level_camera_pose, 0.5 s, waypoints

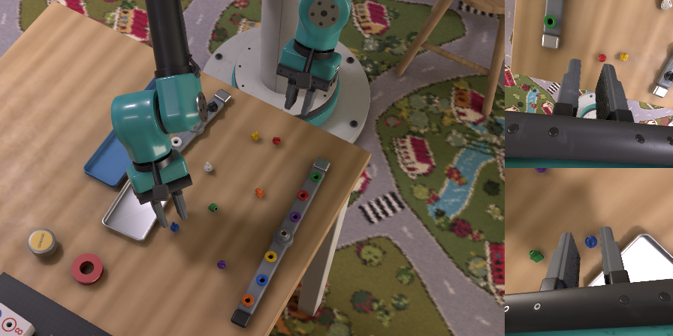R -114 1250 624, 25 81 -53, -91 0 -42, 25. L 109 1162 803, -17 89 -42, -91 2 41, 20. Camera 1301, 2 87 50, 100 -2 0
R471812406525581447409500458025 L527790451483589458409502541020

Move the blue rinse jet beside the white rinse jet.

R473818403525581447410500457025
